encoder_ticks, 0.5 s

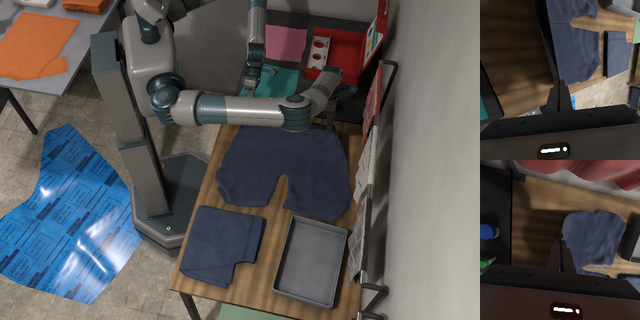R joints 101 28 -118 85 92 -75 82, 697 -235 965, 6 -19 -98, -44 -88 15, 3. L joints 99 16 -115 123 92 -39 76, 389 -87 966, -20 -43 -88, -37 -80 48, 2. Torso joints 764. Base. Camera 129 -1249 2436, 10 53 -84, 98 -21 -2
3200,2365,701,3017,3100,1193,2976,3,3176,2232,741,3444,3096,1608,2916,2,764,0,0,2048

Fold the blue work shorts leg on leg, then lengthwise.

3117,2246,693,2892,3065,1220,3000,5,3072,2355,700,3394,3133,1656,2687,0,766,0,0,2048
